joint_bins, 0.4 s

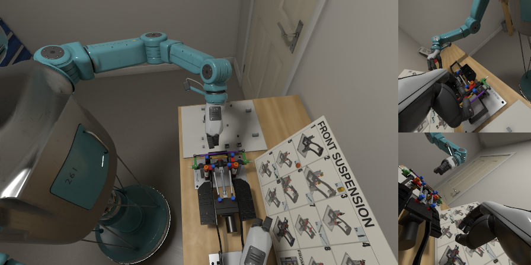R joints 49 19 -13 70 82 -68 -66, 631 -145 145, 35 45 -82, 29 79 55, 12, tips 15 33 124, 21 60 125, 4 60 125. L joints 80 39 -69 89 102 -73 -38, 500 123 160, -6 -1 -100, -10 99 0, 3, tips 18 -34 106, 18 -61 108, 6 -43 74. Torso joints 323. Base. Camera 507 -228 732, -7 55 -83, 100 4 -6

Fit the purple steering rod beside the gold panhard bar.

128 128 128 127 128 128 127 32 128 128 128 128 128 128 128 128 128 134 166 142 171 139 118 138 10 128 128 128 128 128 128 128 128 128 128 128 128 128
